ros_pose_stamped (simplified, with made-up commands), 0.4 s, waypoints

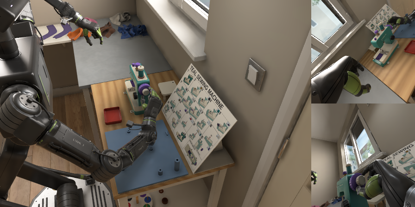R 500 75 169, 0 100 0, 65 0 76, 23, tips 15 20 124, 15 73 126, 6 44 74, -10 40 66, -21 39 60. L 331 494 256, 16 -7 -99, -89 42 -17, 29, tips 15 -16 124, 15 -77 125, 6 -43 74, -10 -40 66, -21 -39 60. Base. Camera 259 -878 930, 22 73 -64, 95 -30 -1
right_pose: {position: {x: 0.5000, y: 0.0747, z: 0.1691}, orientation: {x: -0.244, y: -0.665, z: -0.662, w: 0.244}}
right_gripper: {position: 0.0229}
right_thumb: {thumb_x: 0.0151, thumb_y: 0.0204, thumb_z: 0.1239}
right_index: {index_x: 0.0154, index_y: 0.0730, index_z: 0.1256}
right_middle: {middle_x: 0.0065, middle_y: 0.0436, middle_z: 0.0740}
right_ring: {ring_x: -0.0100, ring_y: 0.0405, ring_z: 0.0663}
right_little: {little_x: -0.0212, little_y: 0.0387, little_z: 0.0598}
left_pose: {position: {x: 0.3307, y: 0.4943, z: 0.2555}, orientation: {x: -0.536, y: 0.840, z: -0.073, w: 0.047}}
left_gripper: {position: 0.0287}
left_thumb: {thumb_x: 0.0153, thumb_y: -0.0164, thumb_z: 0.1243}
left_index: {index_x: 0.0147, index_y: -0.0771, index_z: 0.1255}
left_middle: {middle_x: 0.0064, middle_y: -0.0432, middle_z: 0.0738}
left_ring: {ring_x: -0.0099, ring_y: -0.0405, ring_z: 0.0659}
left_little: {little_x: -0.0209, little_y: -0.0391, little_z: 0.0597}
base: {forward: 0.0000, left: 0.0000, turn_left: 0.000}

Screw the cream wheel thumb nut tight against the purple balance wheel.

right_pose: {position: {x: 0.5004, y: 0.0744, z: 0.1697}, orientation: {x: -0.243, y: -0.664, z: -0.663, w: 0.244}}
right_gripper: {position: 0.0166}
right_thumb: {thumb_x: 0.0151, thumb_y: 0.0244, thumb_z: 0.1249}
right_index: {index_x: 0.0154, index_y: 0.0680, index_z: 0.1256}
right_middle: {middle_x: 0.0064, middle_y: 0.0438, middle_z: 0.0734}
right_little: {little_x: -0.0209, little_y: 0.0386, little_z: 0.0598}
left_pose: {position: {x: 0.3304, y: 0.4938, z: 0.2559}, orientation: {x: -0.536, y: 0.840, z: -0.073, w: 0.047}}
left_thumb: {thumb_x: 0.0157, thumb_y: -0.0157, thumb_z: 0.1244}
left_index: {index_x: 0.0146, index_y: -0.0775, index_z: 0.1255}
left_middle: {middle_x: 0.0064, middle_y: -0.0434, middle_z: 0.0737}
left_little: {little_x: -0.0206, little_y: -0.0392, little_z: 0.0598}
